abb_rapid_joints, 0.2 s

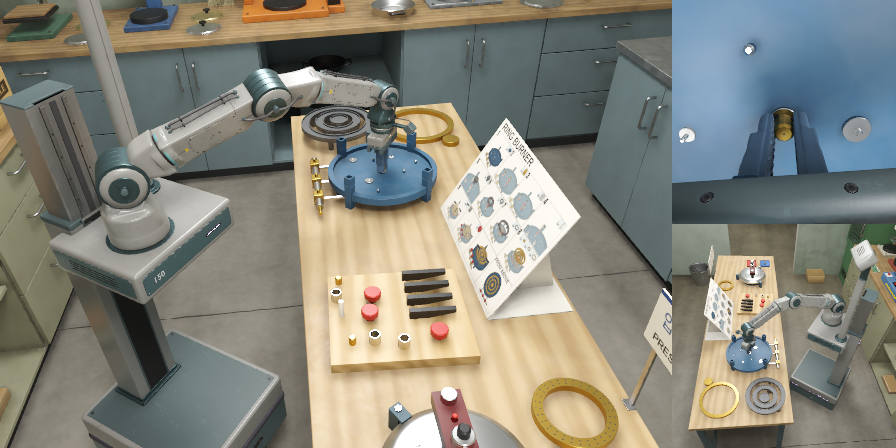R joints -50 66 19 48 -18 68 62, 440 584 58, 0 0 -100, 4 -100 0, 15. Torso joints 556. Base. Camera 1044 -694 922, -41 68 -60, 87 49 -5
MoveAbsJ [-49.7,65.7,18.5,48.5,-18.2,68.1,62.4], vmax, fine, tool0;
g_MoveTo 14.8;
Set_torso [555.5];
Set_base [0.0,0.0,0.0];

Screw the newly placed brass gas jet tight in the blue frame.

MoveAbsJ [-50.8,65.5,15.8,48.4,-15.5,67.7,88.8], vmax, fine, tool0;
g_MoveTo 0.0;
Set_torso [556.5];
